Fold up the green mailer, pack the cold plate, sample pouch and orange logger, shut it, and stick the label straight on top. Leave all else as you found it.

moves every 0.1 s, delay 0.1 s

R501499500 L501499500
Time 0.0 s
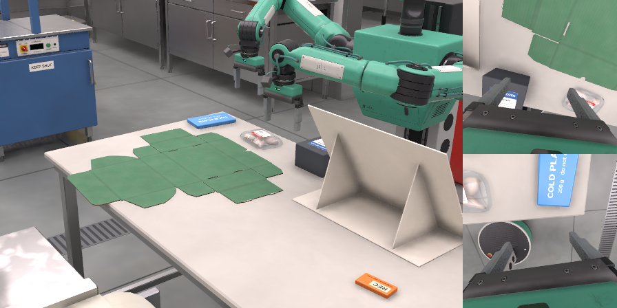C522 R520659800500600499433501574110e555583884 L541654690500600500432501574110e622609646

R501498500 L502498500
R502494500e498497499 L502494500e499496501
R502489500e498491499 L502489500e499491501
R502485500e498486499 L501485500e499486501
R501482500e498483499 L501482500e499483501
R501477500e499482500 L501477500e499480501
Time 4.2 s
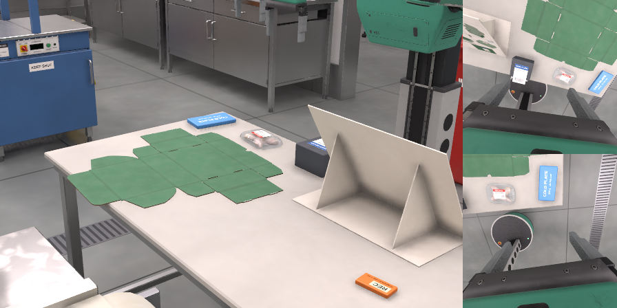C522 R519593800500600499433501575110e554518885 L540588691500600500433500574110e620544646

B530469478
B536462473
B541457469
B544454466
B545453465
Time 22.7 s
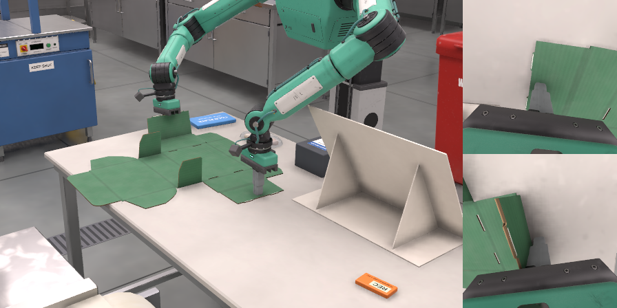C522 R451685749509599487446516583000e464612847 L522686640500600500446500584000e592572625

R507492490
R506483491
R508475489502499502500
R511470486506499504500
R514469481508500505500
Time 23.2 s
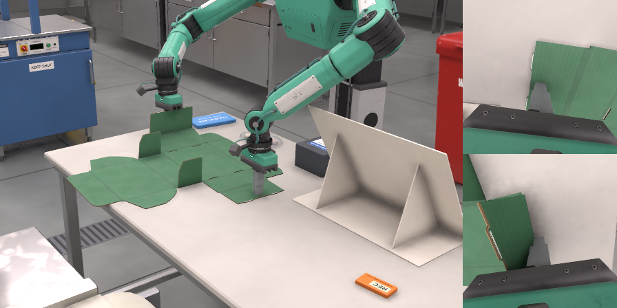C522 R453678746506599491446511583000e463611843 L522686640501600499446501584000e591572625

R517472476508500505500
R519478472504499503500e500496466
R521484470501499501500e504501469
R522491469
R519495472
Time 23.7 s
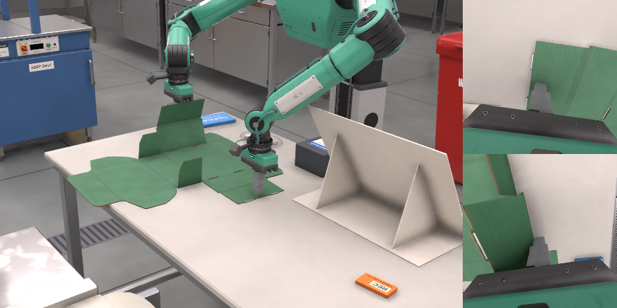C522 R461665733500600500445500583000e460606828 L522686640500600500446500584000e591571625

R505493494
R489489518
R478494534
R476502539 L501502502
R484508540 L503493505
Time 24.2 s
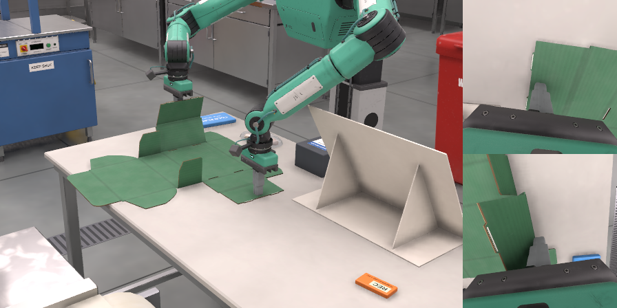C522 R458663738500600500445500583000e459605828 L522686640500600500446500584000e591571625

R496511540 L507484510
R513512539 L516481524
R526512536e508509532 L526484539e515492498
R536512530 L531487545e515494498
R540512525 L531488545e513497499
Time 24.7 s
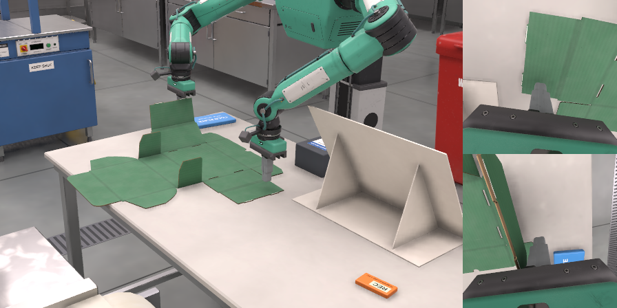C522 R463669757500600500445500583000e461606848 L530680651500600500446500584000e598568624

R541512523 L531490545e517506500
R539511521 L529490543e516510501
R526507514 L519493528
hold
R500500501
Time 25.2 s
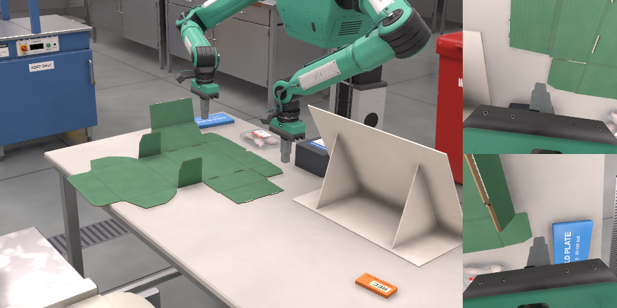C522 R480674766500600500445500583000e466610857 L543675670500600500446500584000e606570624

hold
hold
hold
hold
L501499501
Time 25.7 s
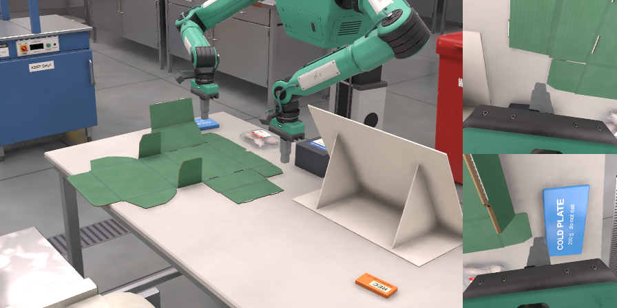C522 R480674766500600500445500583000e466610857 L543675670500600500446500584000e606570624

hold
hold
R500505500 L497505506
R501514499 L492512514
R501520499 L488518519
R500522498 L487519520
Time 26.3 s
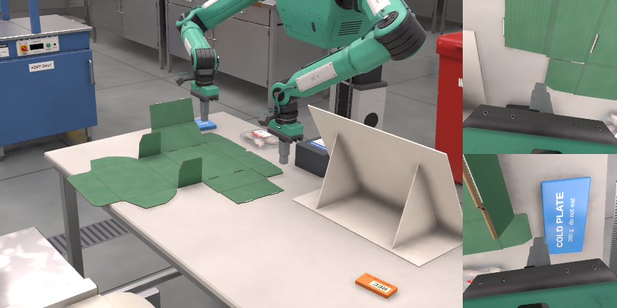C522 R480677766500600501445500583000e466611857 L541678672500600500446500584000e602572624

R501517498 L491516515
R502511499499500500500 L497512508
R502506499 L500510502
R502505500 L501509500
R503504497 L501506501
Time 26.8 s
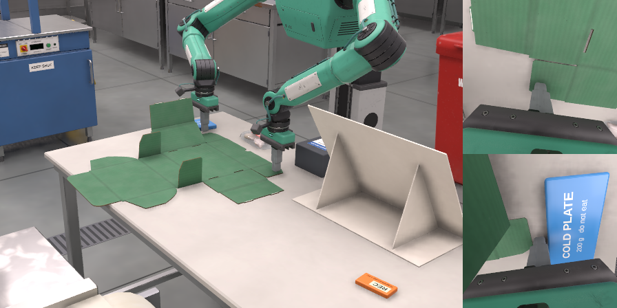C522 R480685765500600500445500583000e468614856 L537686678500600500446500584000e593578626

R505502494 L501505501
R505495493
R503486496
R504478495
R506474493
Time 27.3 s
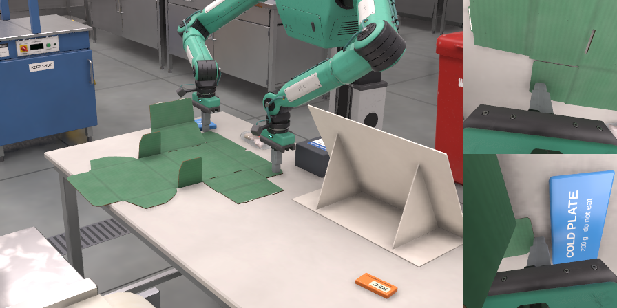C522 R481684763500600501445499584000e468615853 L537686678500600499446501584000e593579626

R509473488
R512472482
R517475475497500498500
R521482469493500496500
R523493466490500494500e506513485
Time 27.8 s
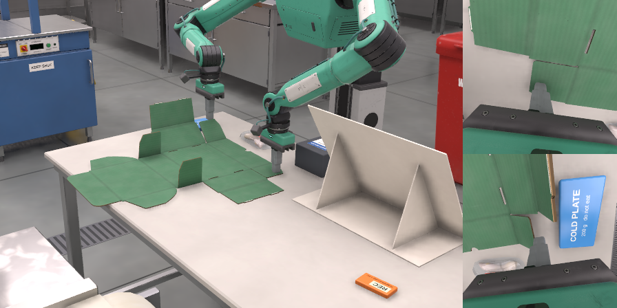C522 R486670756501600500445501584000e465612847 L537686678500600499446501584000e593579626

R524503465488499492500e510518488
R523510467488499491500
R521514470487500492500
R518518476489500493500 L502499500e499496499
R512520484491500495500 L503489498
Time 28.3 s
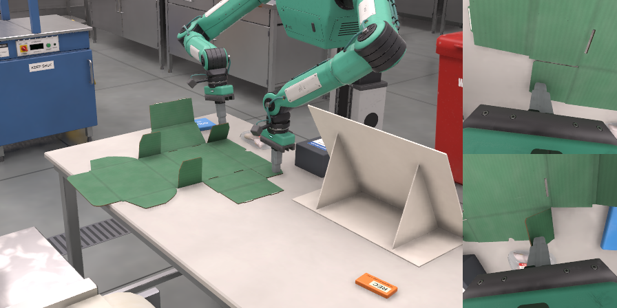C522 R497672739514597480446524581000e469620841 L537686678500600500446500584000e593579626

R508519489494500497500 L508488489
R507520493 L516496478
R506516495 L516504479
R503510499 L507506491
R500505500 L499506501
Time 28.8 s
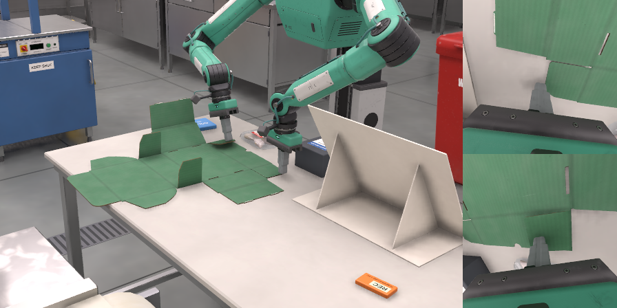C522 R501682732519594472448534578000e474626839 L542685671500600500446500584000e601575625

R499504501 L497505505
R500504501 L497503506
L496501508
L495495508
L495486508e497494499
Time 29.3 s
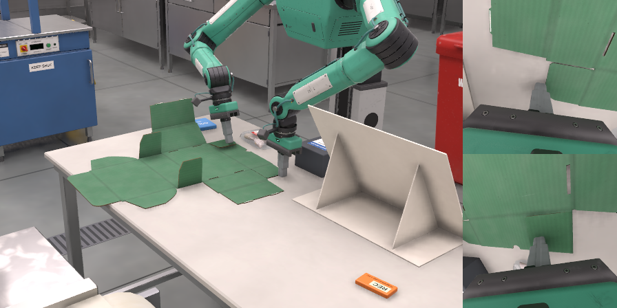C522 R502683732519594471448534578000e474626839 L541687671500600499446501584000e599577625

L495477509e500489498
L494473511e500488498
L491472515
L487471521
L482476528504500503500
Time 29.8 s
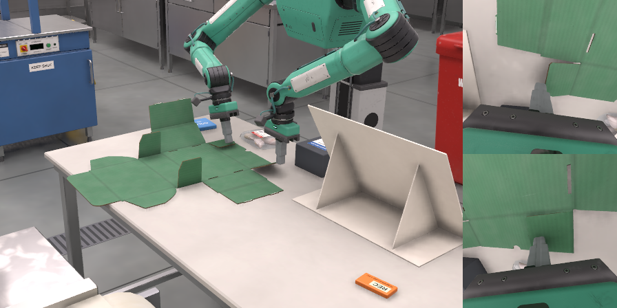C522 R501683732518594472448534579000e474626839 L539676675501600499446501584000e598572624

L478485534508500506500
L477496537511500508500e484507503
L476506538513500508500e483511503
L477512535513500509500e487516504
L481517531513500509500e491519505
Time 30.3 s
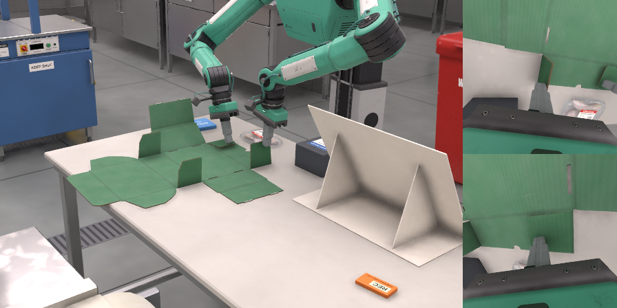C522 R501683732518594472448534578000e474626839 L528670691492599513446485583000e591574625

L485525525511500508500e490521506
L488530520507500505500
L493525513504500503500
L497514507
L500506502
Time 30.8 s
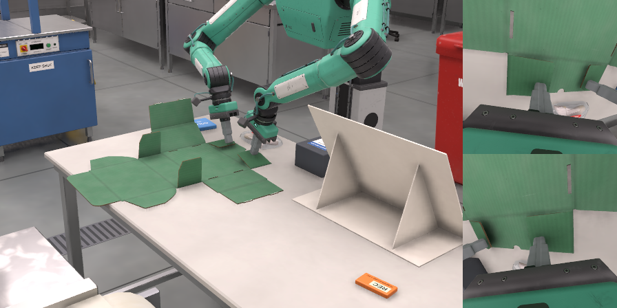C522 R501683732519594472448534578000e474626839 L521683703482594528449466579000e585584629

L500504501
L500505501
hold
R500496503501500500500 L503492496497500498500
R497484506503500502500 L508473489494500496500
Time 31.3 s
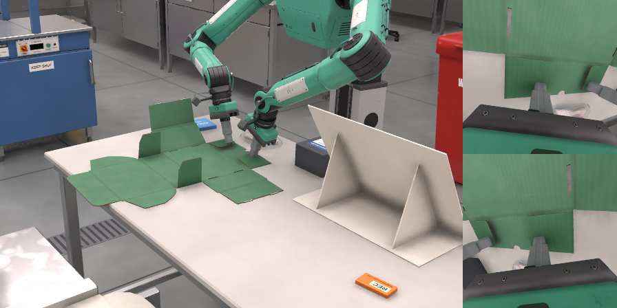C522 R501683732518594472448534578000e474626839 L520684703481594529449465579000e585585629

R494474509505500503500 L514460481491500494500
R493471509505500504500 L519460474489500493500e511468492
R491475504506500504500 L521468467488500492500
R488480496508500505500 L520476461489500492500
R484486487509500506500 L514488456492500493500
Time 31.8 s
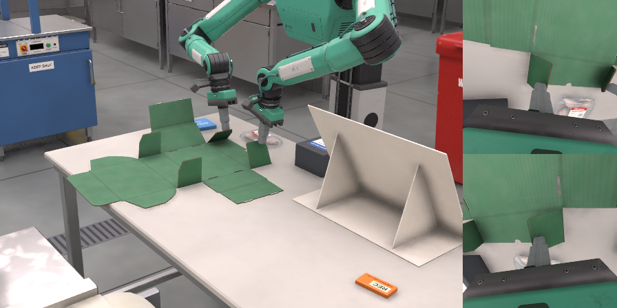C522 R498672735513597479446525581000e469620837 L527668692491599513446484583000e591573625

R482490481510500507500e495490462 L504500451495500495500
R482493479510500506500e498491461 L497507450497500497500
R482495479508500506500 L494509450498500498500
R482498479506500505500 L494509451499500498500
R482503479504500503500 L494509451499500498500e501498500
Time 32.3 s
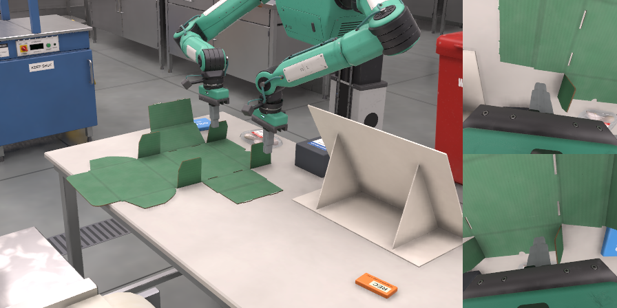C522 R489667726503600496445505583000e467615819 L529668667499600505445495584000e600568624

R483507478 L494509451498500498500e496497500
R484510478500500501500 L493509451498500498500
R484510478 L494509451499500498500
R484510478 L494510451499500498500
R488507484 L496507465
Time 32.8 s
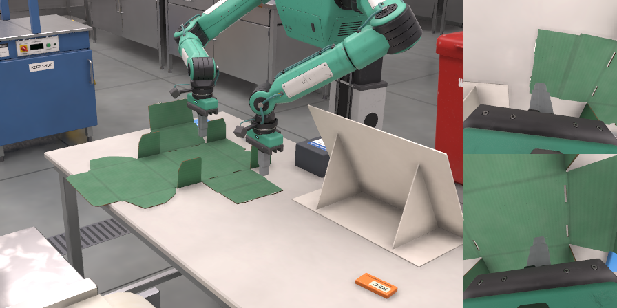C522 R479672714501600500445500583000e468612806 L525673640503600504445498584000e601567624

R495503493 L498502485
hold
hold
hold
hold
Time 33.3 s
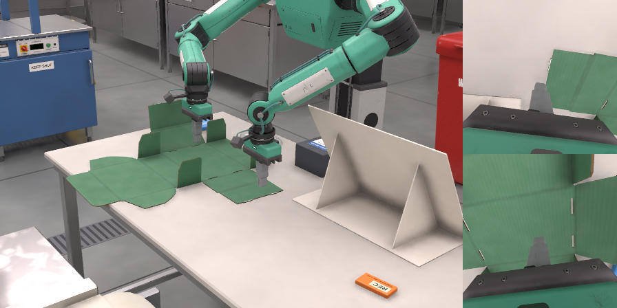C522 R476673709500600500445500583000e469611802 L524675630504600503445499584000e599568624

L500500500
R500500500 L500500501
R500500501 L500500501
hold
L500499501
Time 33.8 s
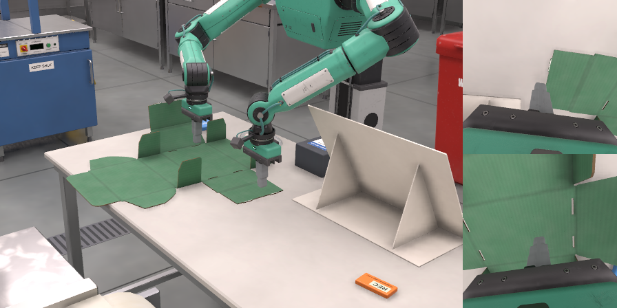C522 R476674709500600500445500583000e469612802 L524676630504600503445500584000e599569624

hold
R500503501 L500503501
R500518501 L500518501
R500531501 L500530501e483513503
R499526501 L500525502
R499515501 L499512503
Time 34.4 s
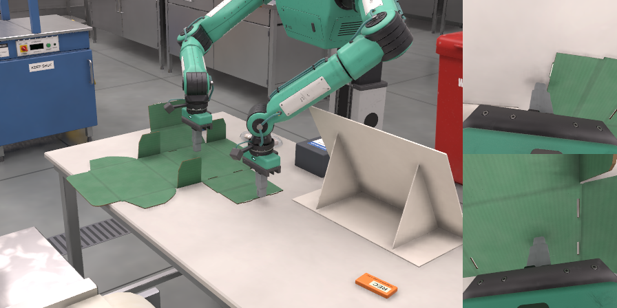C522 R476683709500600500445500583000e471614801 L524685630504600503445500584000e596572624

R501509501 L499505504
R502507502 L498503505
R501505502 L496502507
L494500510
L495493508
